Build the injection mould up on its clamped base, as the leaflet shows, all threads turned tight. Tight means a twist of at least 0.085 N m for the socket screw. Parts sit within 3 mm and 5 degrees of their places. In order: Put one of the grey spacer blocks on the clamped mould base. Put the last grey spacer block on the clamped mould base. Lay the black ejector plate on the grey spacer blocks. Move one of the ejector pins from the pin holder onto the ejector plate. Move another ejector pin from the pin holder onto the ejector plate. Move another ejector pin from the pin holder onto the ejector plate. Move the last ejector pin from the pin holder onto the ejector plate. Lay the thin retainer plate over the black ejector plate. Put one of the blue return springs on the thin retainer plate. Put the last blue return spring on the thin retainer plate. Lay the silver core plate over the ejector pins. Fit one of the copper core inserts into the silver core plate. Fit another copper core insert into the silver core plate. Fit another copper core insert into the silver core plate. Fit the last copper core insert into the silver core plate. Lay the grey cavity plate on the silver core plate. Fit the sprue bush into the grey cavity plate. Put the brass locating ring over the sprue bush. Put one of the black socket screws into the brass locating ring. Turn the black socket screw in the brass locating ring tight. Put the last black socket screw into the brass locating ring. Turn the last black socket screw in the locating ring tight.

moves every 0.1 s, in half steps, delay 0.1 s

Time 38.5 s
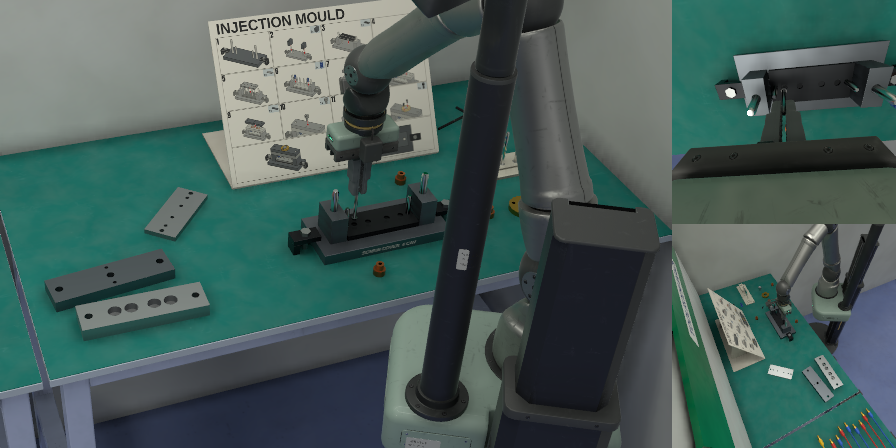C537 R525764625500600500592500538004e568646571

hold
R500500500
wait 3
R500504502
R500510502
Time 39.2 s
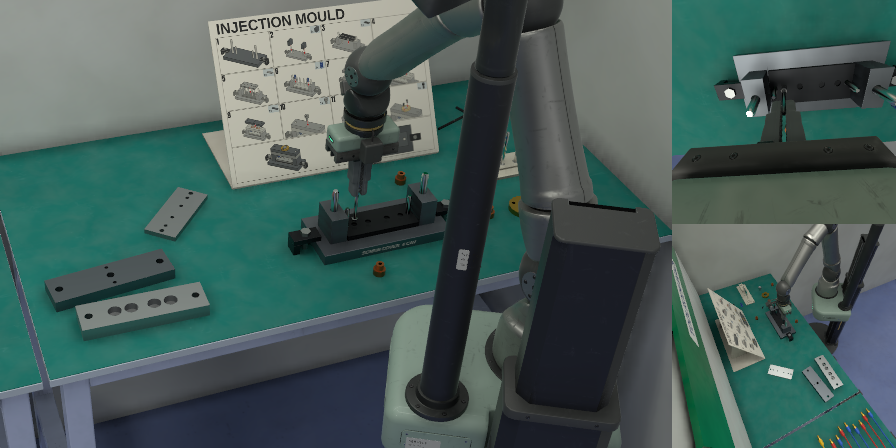C537 R526764625500600500592500538004e568646571

R500512500
R500510500
R500510500
R500512500
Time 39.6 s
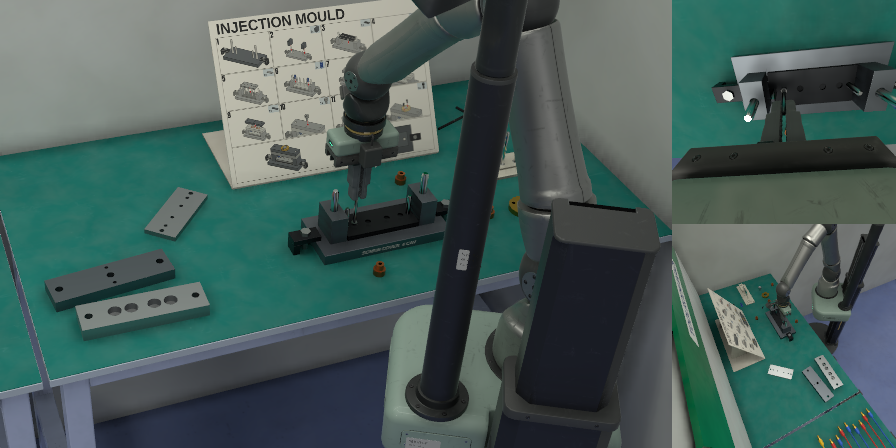C537 R526766626500600500592500538004e567647573

hold
hold
R500502500500500500510
hold
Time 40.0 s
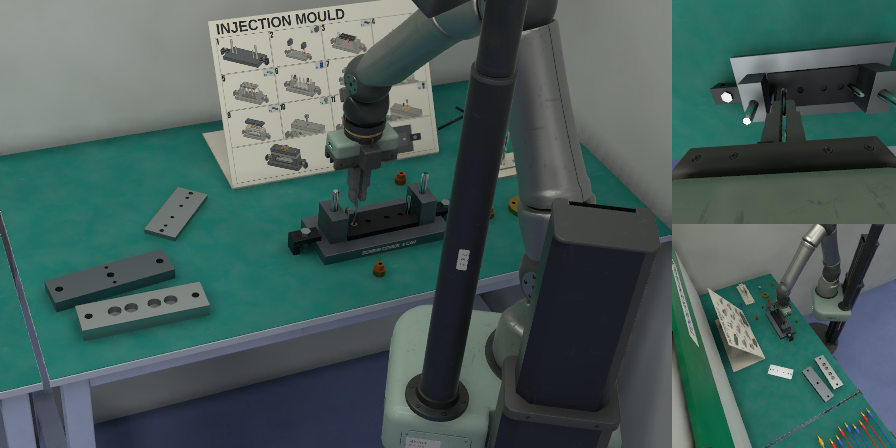C537 R526767626500600500592500538004e567647573

hold
hold
R500494500
R500464500
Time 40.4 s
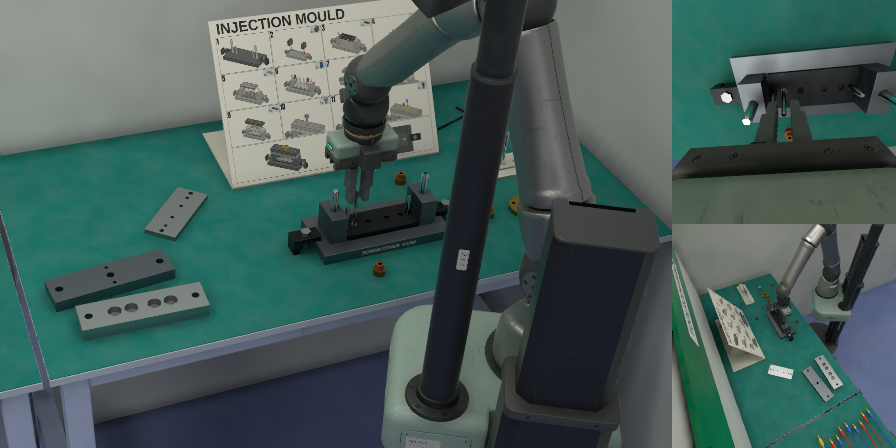C537 R526767626500600500592500538014e567647573

R507436505
R541444533
R576470564500500500505
R595494580
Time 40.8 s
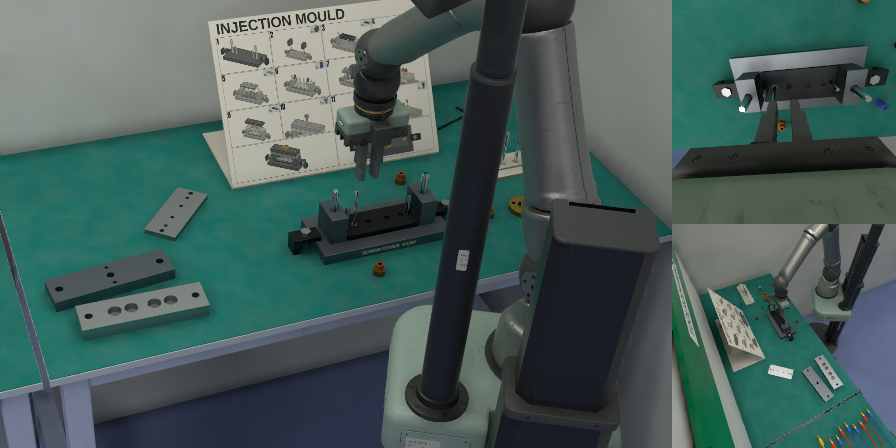C537 R531757630500600500592500538014e571644570

R599506582
R601512581
R601512581e512518547
R601510581
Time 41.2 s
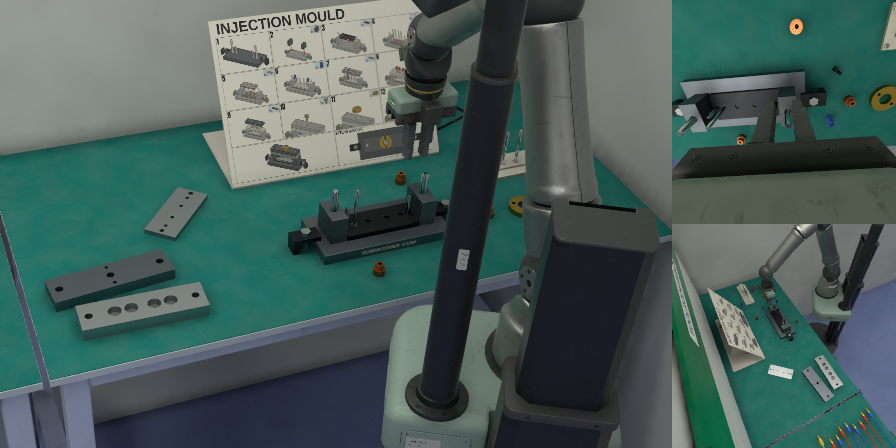C537 R553758648499600500592501538019e576646577

R601510581
R602512583
R599512582
R599510582
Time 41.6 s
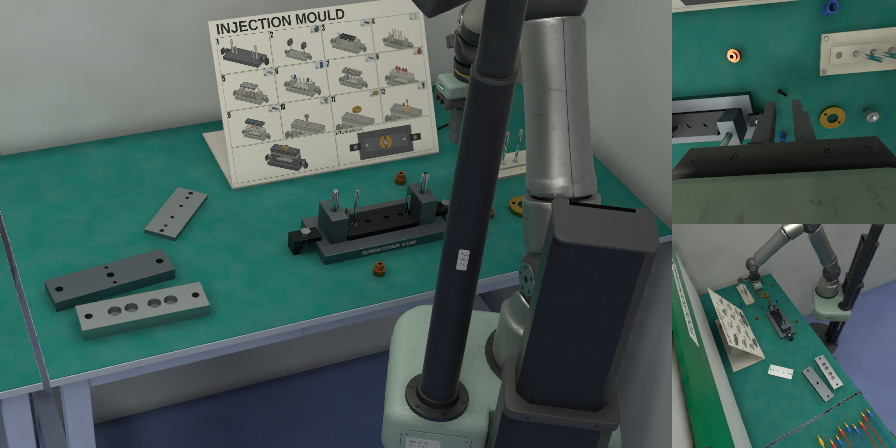C537 R575760667499600500592501538019e581652589

R599510580
R586510571
R567508554
R537504529
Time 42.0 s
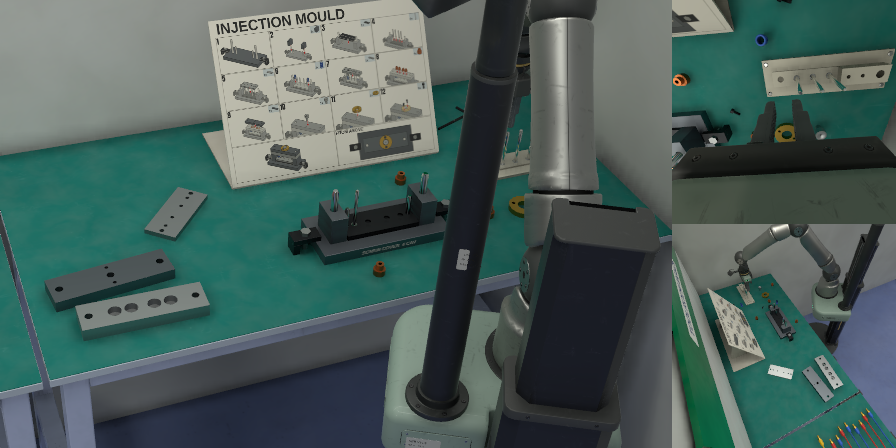C537 R595762683499600500592501538019e588660602

hold
hold
R500500500
R500502502
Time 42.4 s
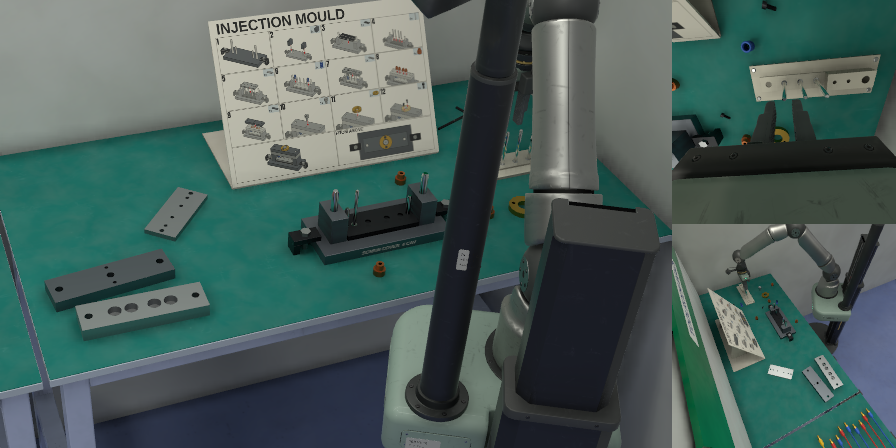C537 R598763685500600500592500538019e590662605

R498518502500500498500
R498536502
R500544500
R500538500
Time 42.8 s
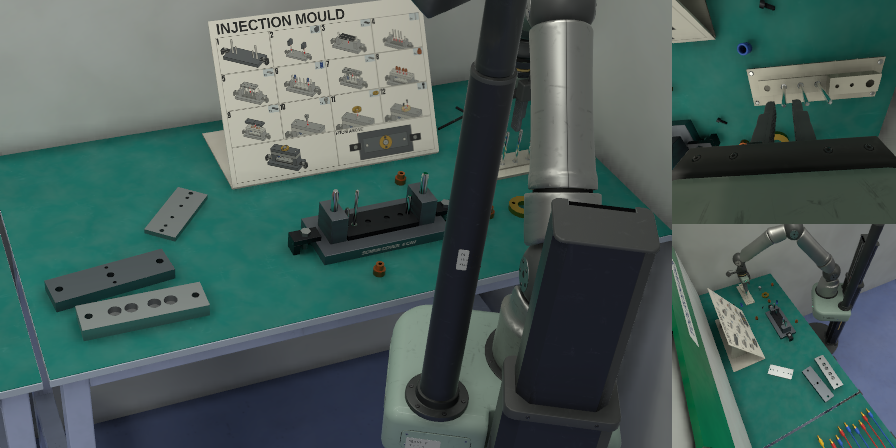C537 R598768685500600500592500538019e590664607

R500524500
hold
hold
hold
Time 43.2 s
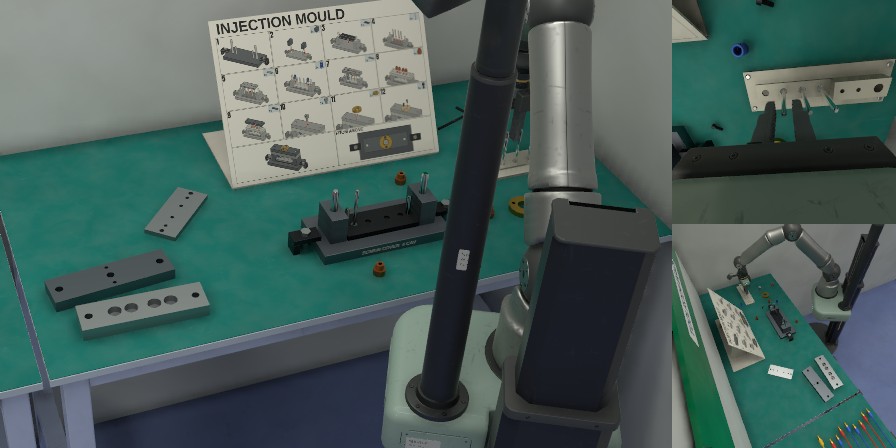C537 R598772685500600500592500538019e590666609

R500500500500502500481
hold
hold
hold
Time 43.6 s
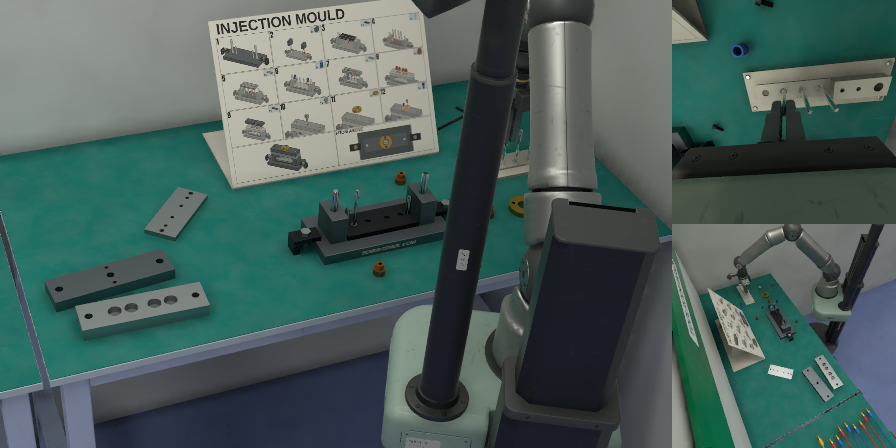C537 R598772685500600500593500537004e590666609

R500494500
R498470500
R493446495
R469444473
R441454451
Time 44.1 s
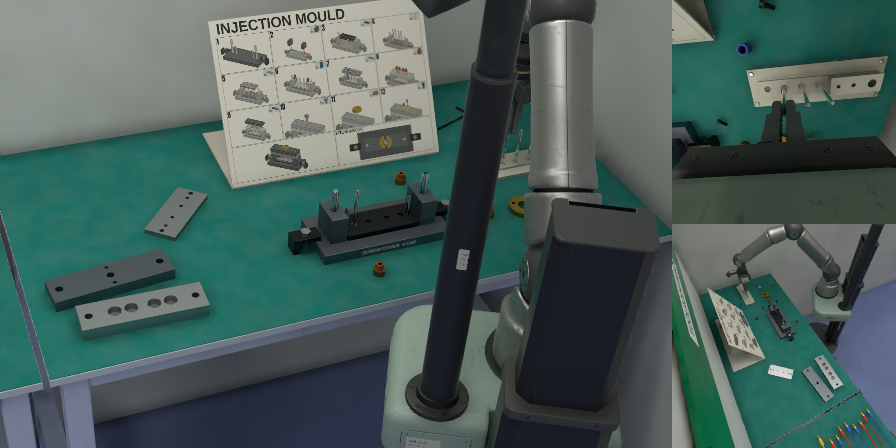C537 R598766685500600500593500538004e590663606

R424466436
R420474433
R420480433
R420480431
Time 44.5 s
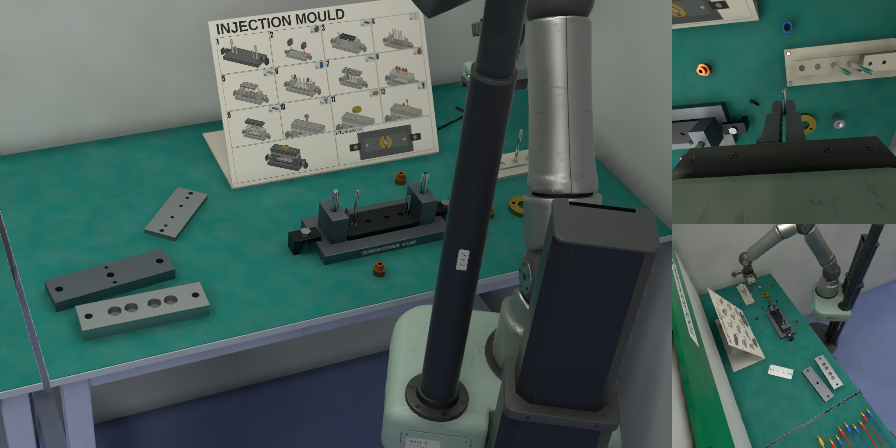C537 R583758672501600500593499538004e584654594

R420480431
R420480433
R422480433
R422480433
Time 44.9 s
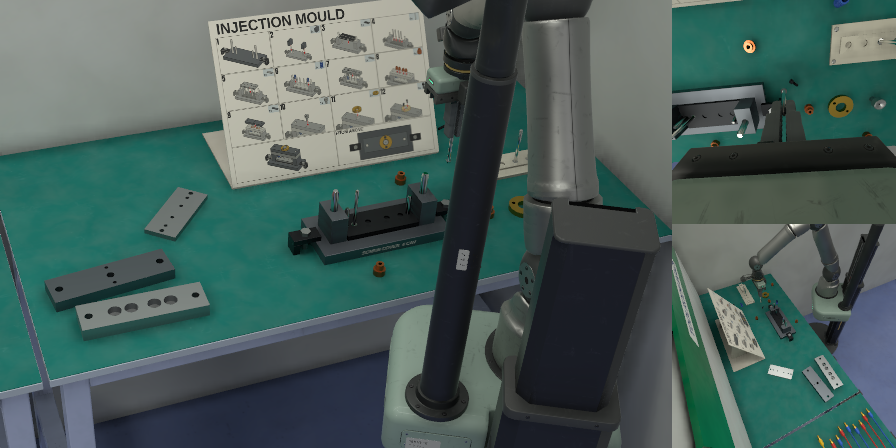C537 R565753657501600500593499538004e580647581

R420480433
R420482433
R420486431500498500500
R422498433
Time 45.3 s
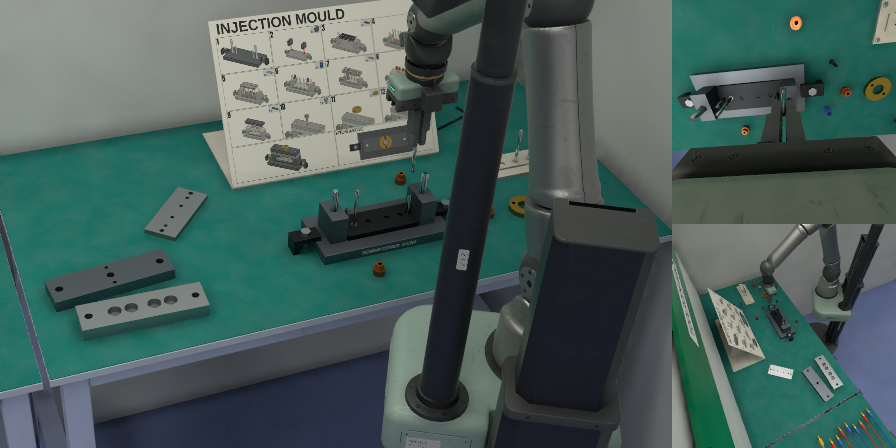C537 R548749642501600500593499538004e578644571

R431528442
R444556455
R466568473
R487564489
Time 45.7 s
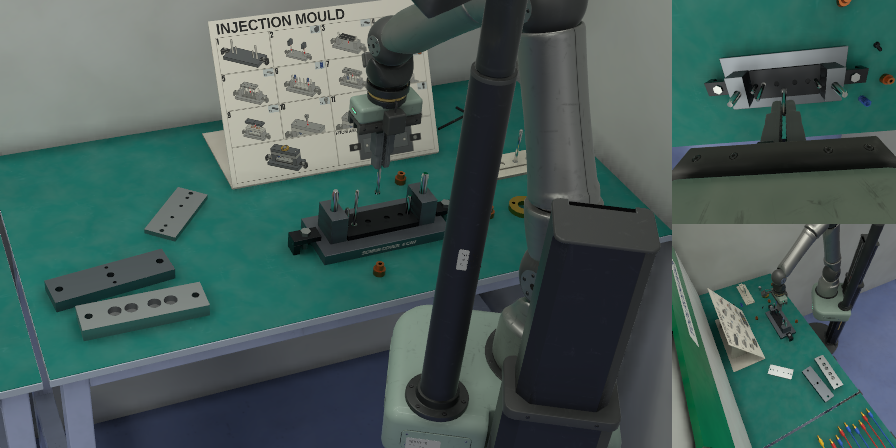C537 R533755629501600500592499538004e574643568

R500540498
R500514500
hold
hold
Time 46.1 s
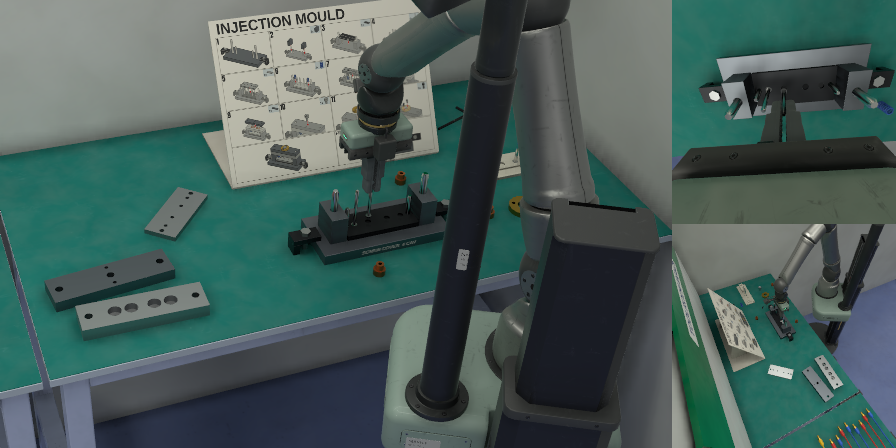C537 R531764628501600500592499538004e571646572

R502502500
R502506500498500502500
R500510500
R500512500
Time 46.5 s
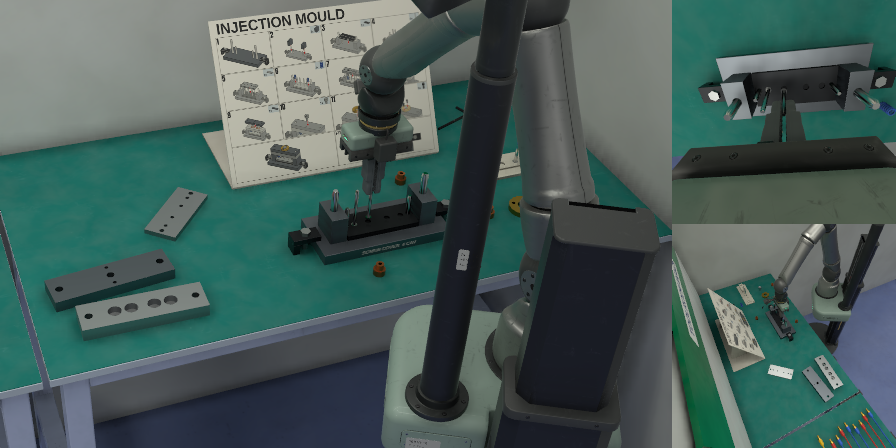C537 R532765628500600500592500538004e571646573

R500512500
R500510500
R500508500
hold
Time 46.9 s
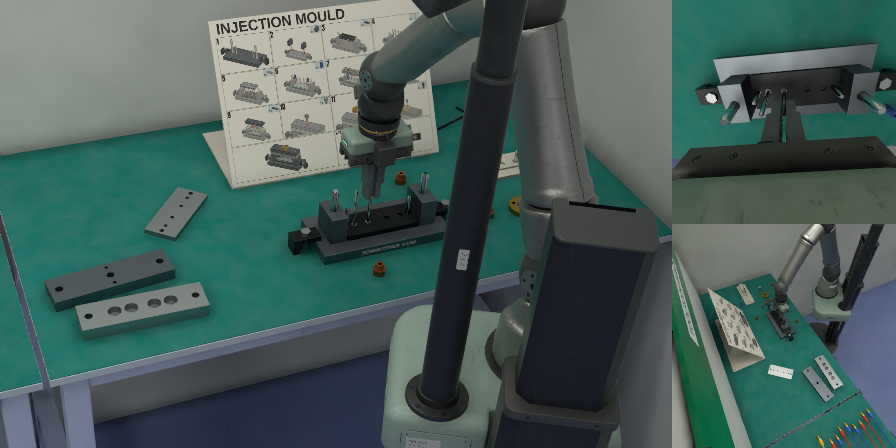C537 R531767628500600499592500538004e570646574

hold
R500502500500500500510
hold
hold
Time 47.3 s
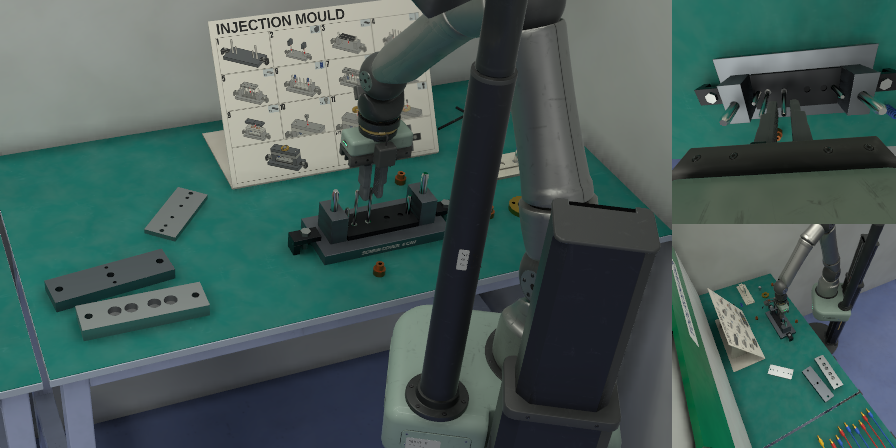C537 R532767628500600500592500538014e570647574

hold
R500480500
R500444500
R522436518
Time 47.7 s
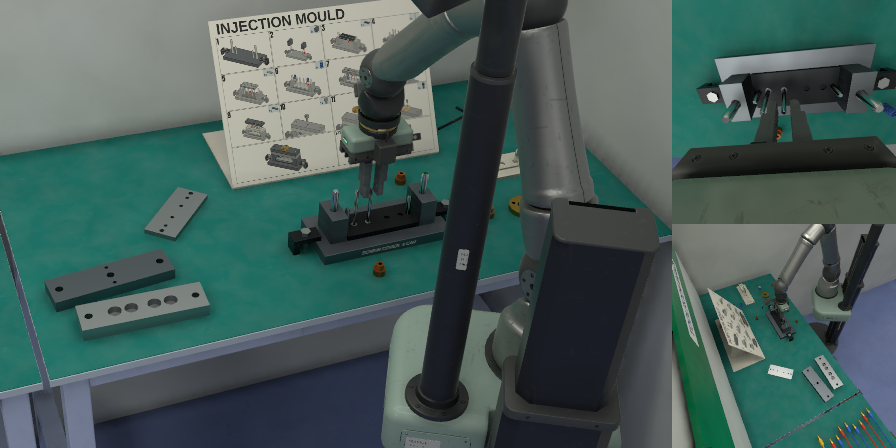C537 R531764628500600499592500538014e570646573

R561456551
R591484574500500500505e518502517
R601502579
R601510581
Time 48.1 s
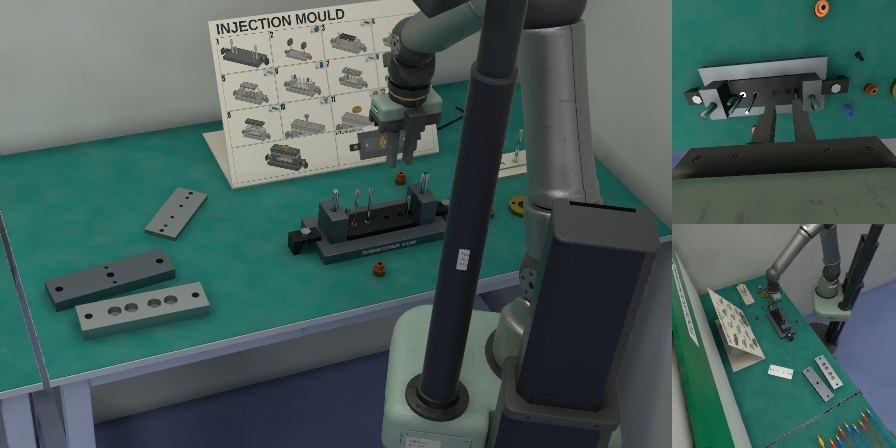C537 R546756640500600500592501538019e576644572

R604512583
R602510583
R602510583
R601512581
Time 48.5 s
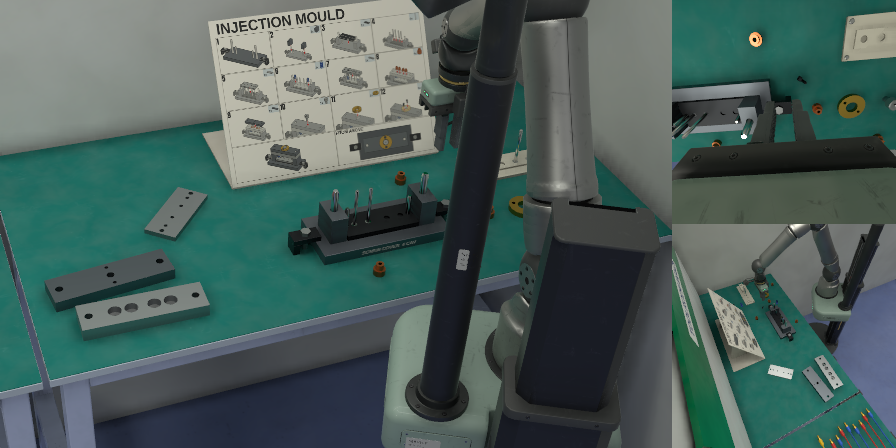C537 R568758658499600499592501538019e580648583

R599512580
R599512582
R602512583
R595510576
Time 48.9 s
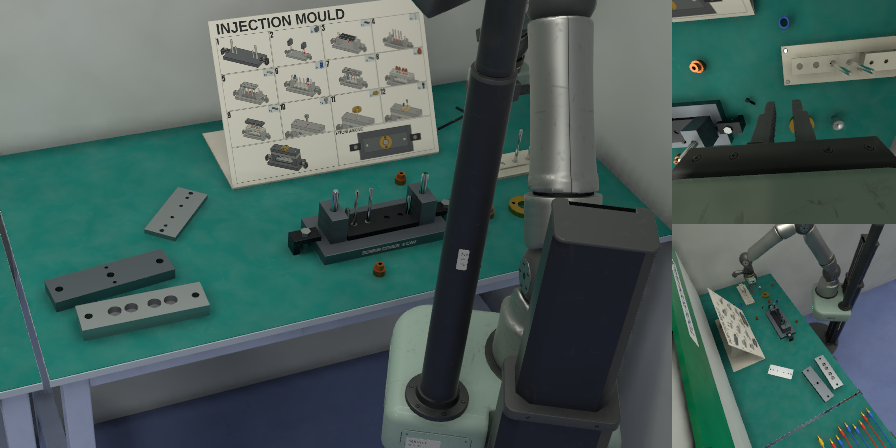C537 R590761676499600499592501539019e586656596

R580508563
R552506542
R522504518
hold
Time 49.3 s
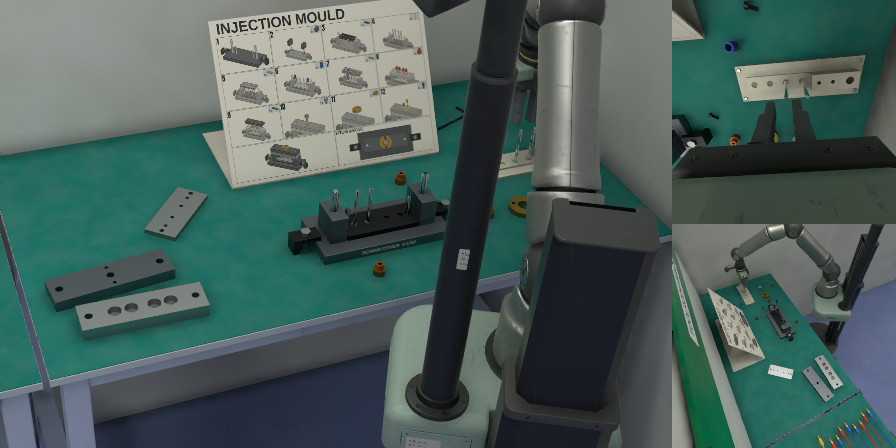C537 R605763688499600499592501538019e593664607

hold
R500500500
R500508502
R500526502502502498500
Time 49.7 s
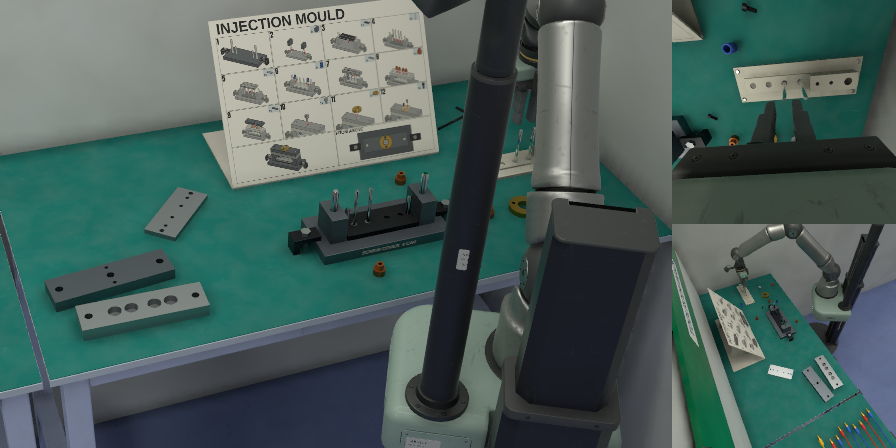C537 R605763688500600500592501538019e594665607

R500540502
R500542500
R500532500
R500516500
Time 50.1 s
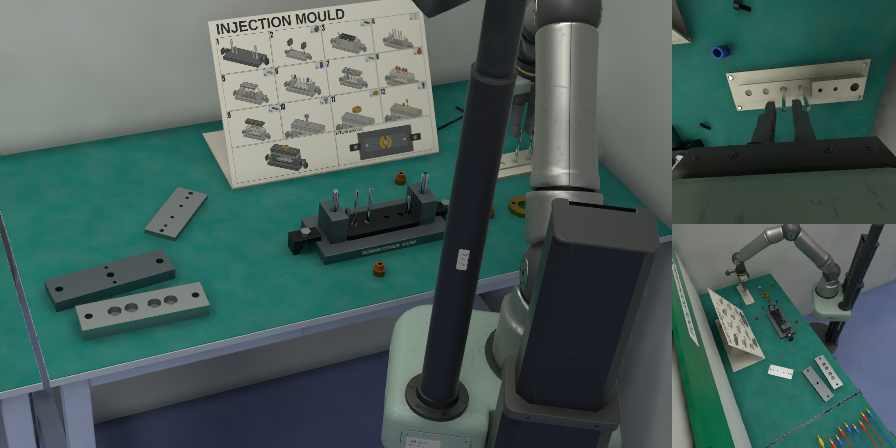C537 R605771688500600500593499538019e593667610

hold
hold
R498500500500500500481
hold
R500500500
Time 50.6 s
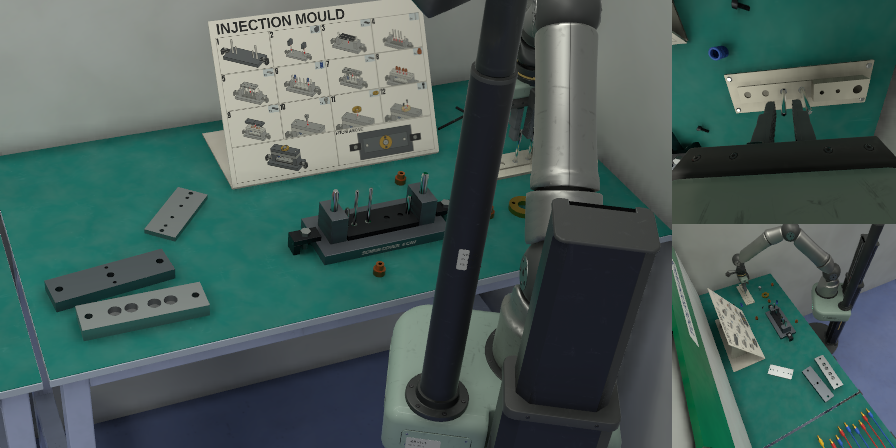C537 R605772688500600500593499538006e593668611

hold
R500494500
R498466498
R489440491
R459436465
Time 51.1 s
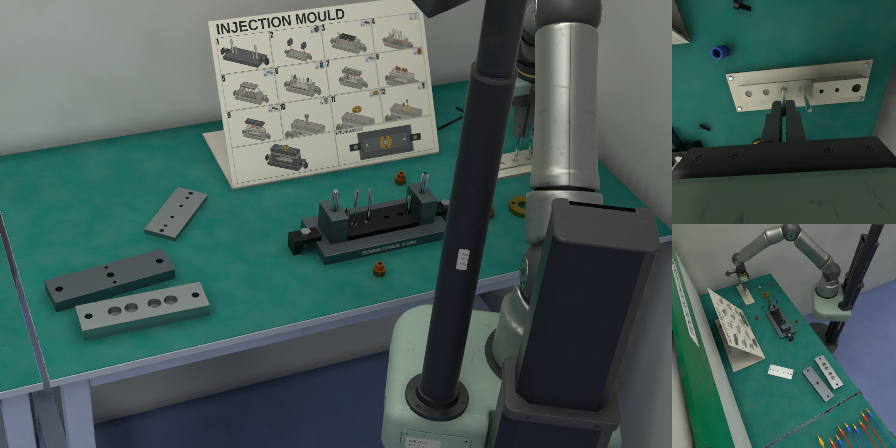C537 R605769688500600500593499538004e593666609

R428446438
R413456423
R409464420
R407468420
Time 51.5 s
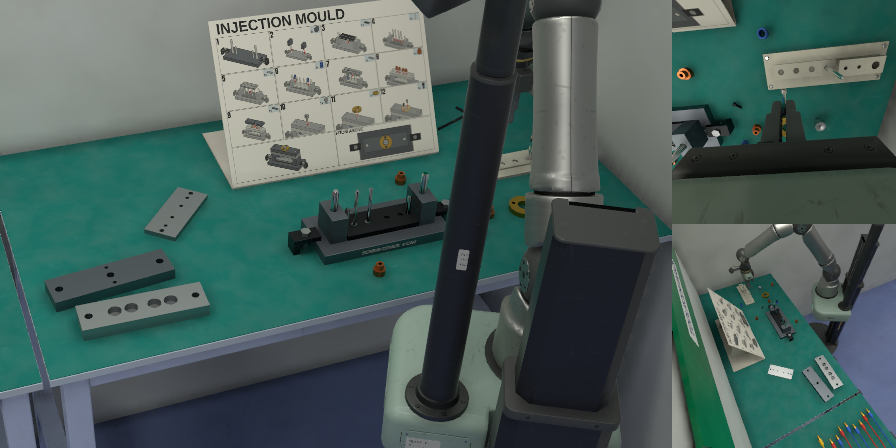C537 R591757677501600501593499538004e588655596

R407468420
R409468422
R409468422
R407466420
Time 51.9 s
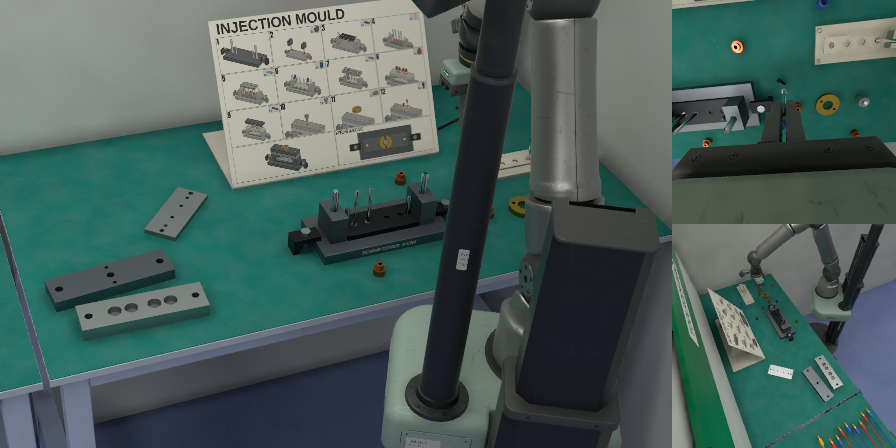C537 R571750659501600501593499538004e583647580

R407468420
R407480422
R411498423
R428540438
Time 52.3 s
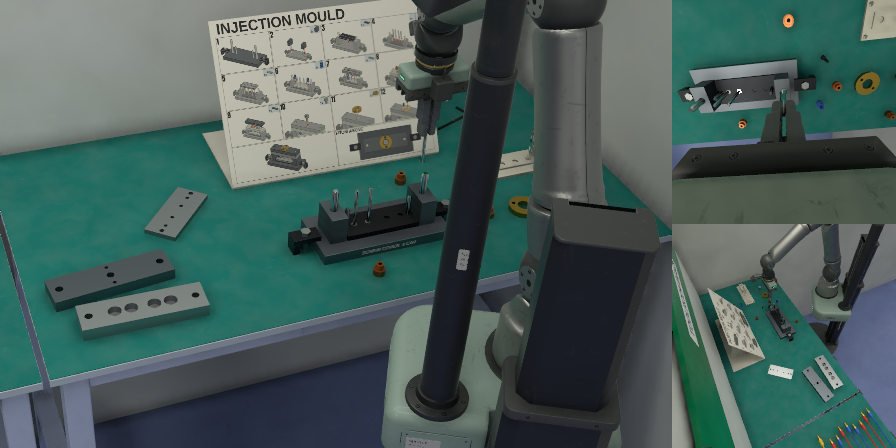C537 R551743641501600501593499538004e581642567

R452582460
R476594482
R493580493
R500546498
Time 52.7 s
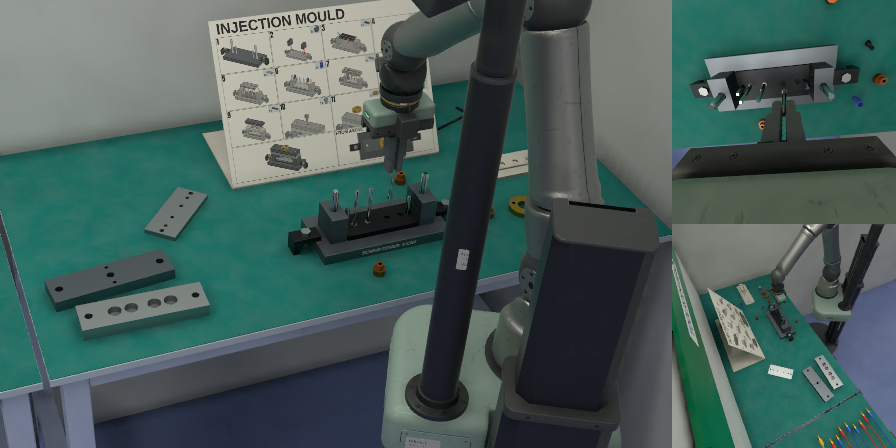C537 R540758632501600500593499538004e576644570

hold
R502500500
hold
hold
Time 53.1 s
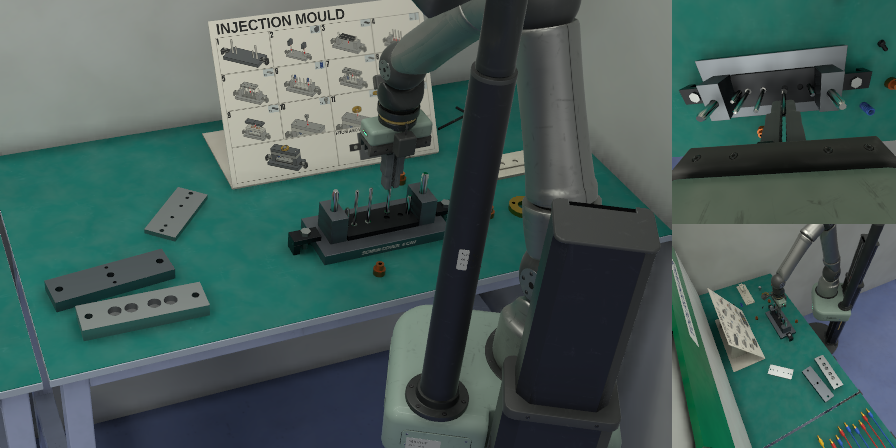C537 R540763631501600501593499538004e574645573

hold
R500504502
R500508502500500502500
R500510500
R500510500
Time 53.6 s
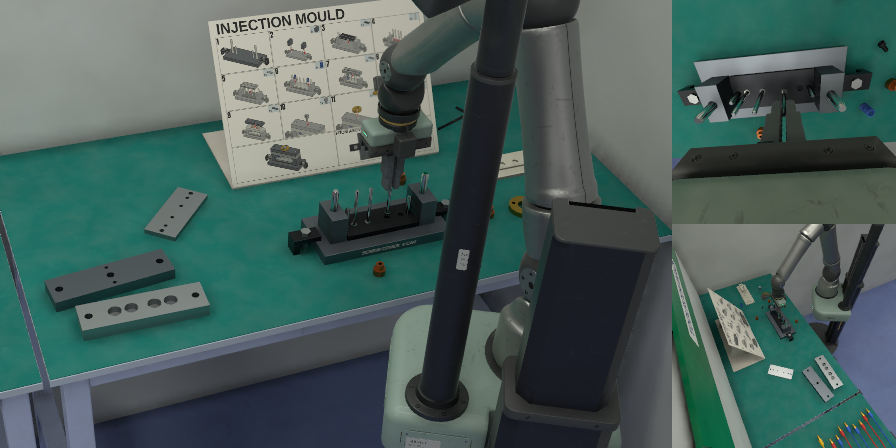C537 R540764632500600500593500538004e574645573

R500512500
R500512500
hold
hold
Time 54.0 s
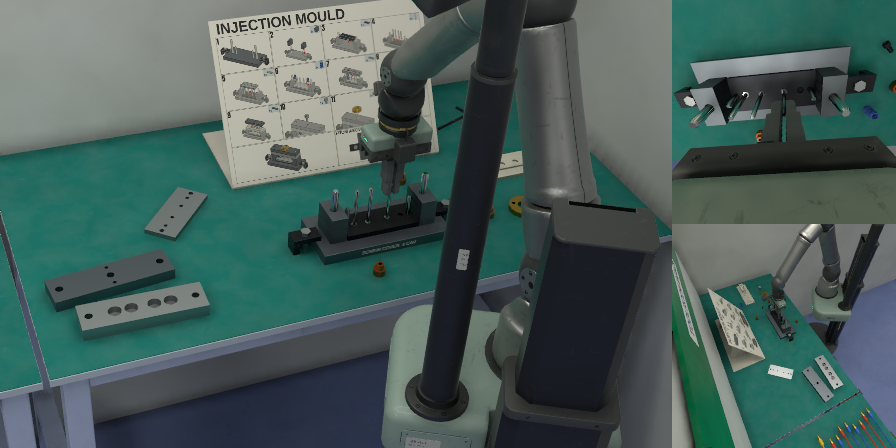C537 R540767632500600500593500538004e573646575

hold
hold
R500502500
hold
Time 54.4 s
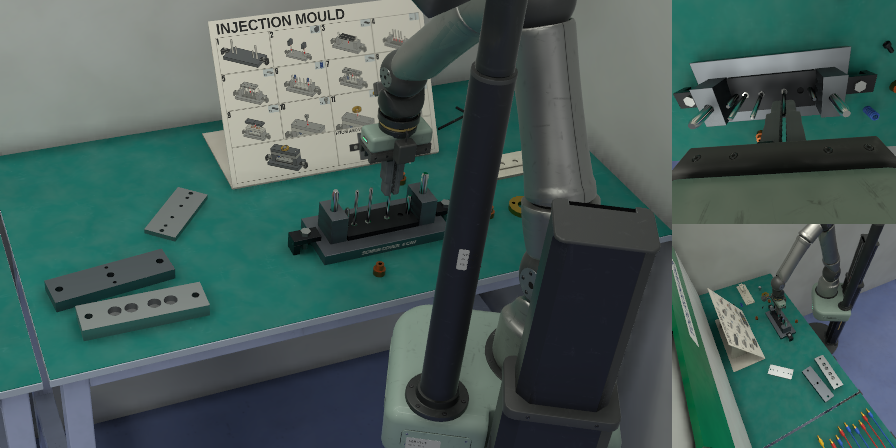C537 R540767632500600501593500538004e573646575

hold
hold
hold
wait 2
R500502500500500500510
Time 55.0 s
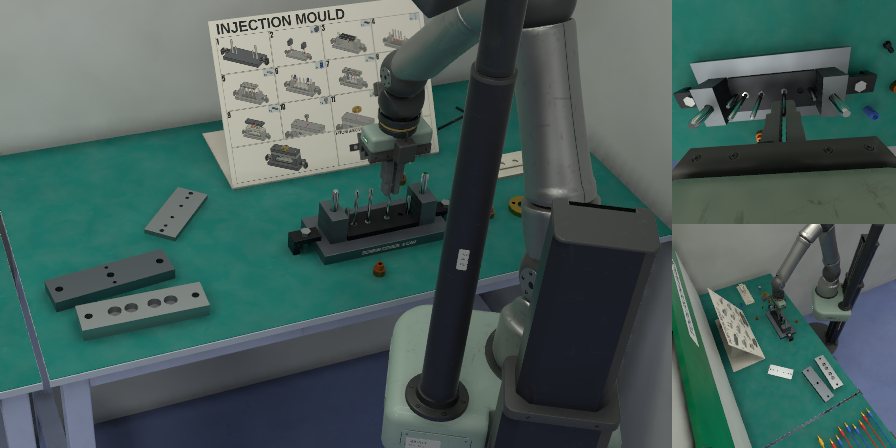C537 R540767632500600501593500538004e573646575

hold
hold
hold
R500490500
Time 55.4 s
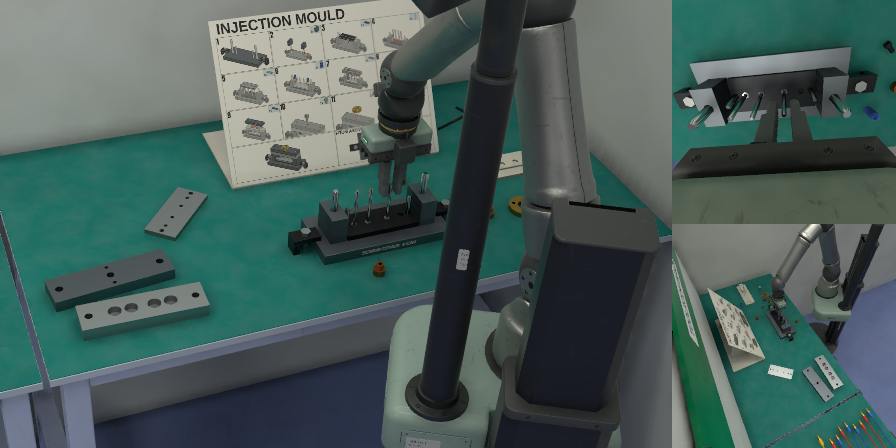C537 R540767632500600501593500538014e573646575

R500458502
R513434511
R547446538
R582472567500500500505
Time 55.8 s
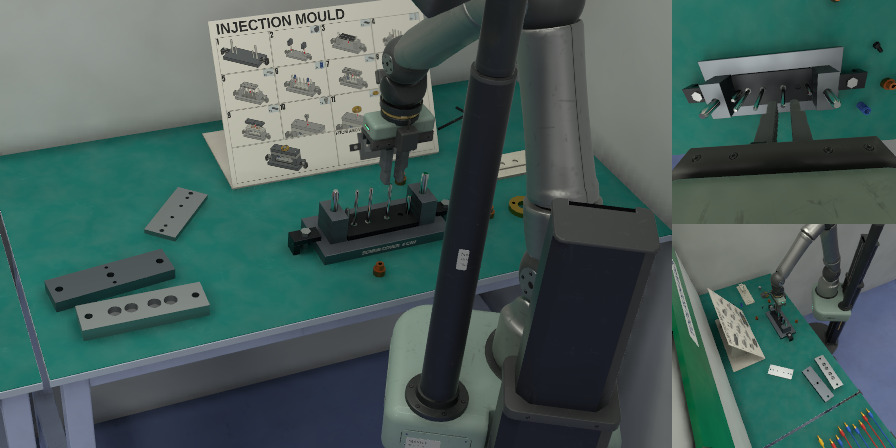C537 R541759632500600501593500538014e576644571

R598492582e513510533
R602502583
R602508583
R604508583
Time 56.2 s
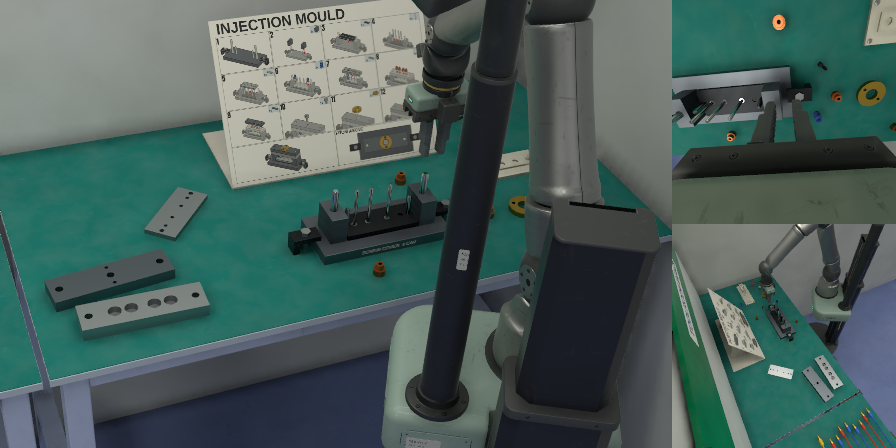C537 R560756649499600501593500538019e580645577

R601506581500500498500
R601506581
R600506584
R600506584
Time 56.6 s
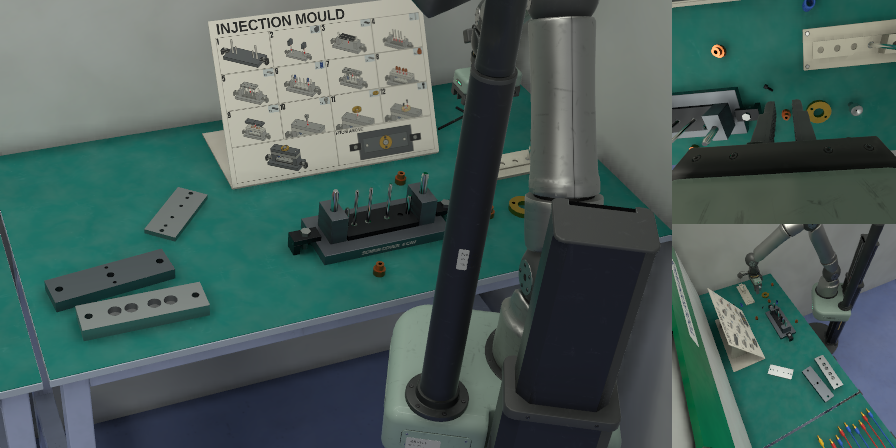C537 R583757667500600500593500538019e585651590

R601508581
R595512576
R576522564
R552528544
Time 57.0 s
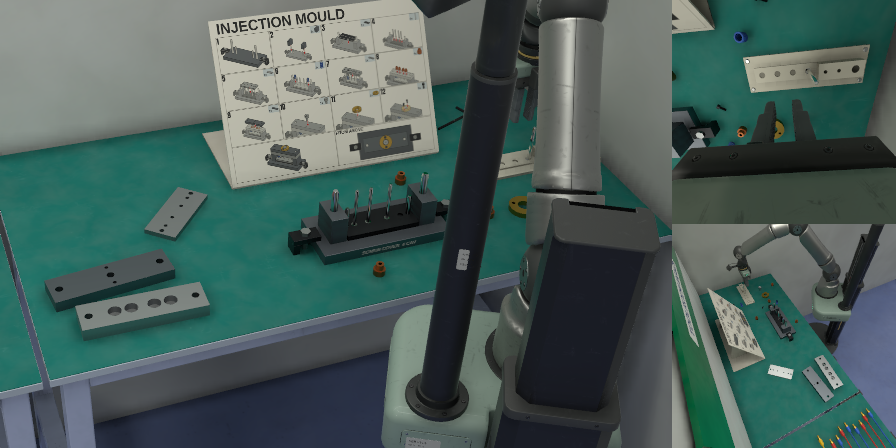C537 R605759685500600500593500538019e593661604

R526518522
hold
hold
hold
